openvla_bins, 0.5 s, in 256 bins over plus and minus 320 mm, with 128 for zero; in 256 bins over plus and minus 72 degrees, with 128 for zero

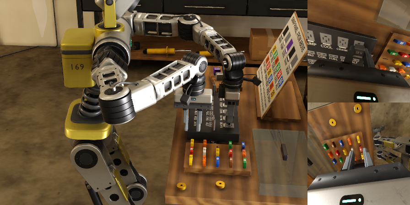R 118 74 1530, 1 89 45, -99 -4 10, 26. L 266 49 1743, 0 89 46, -11 45 -88, 27. Base. Camera 913, 0 -89 -46

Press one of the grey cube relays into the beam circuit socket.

128 128 128 128 128 128 61 128 131 130 128 127 128 1 128 128 128
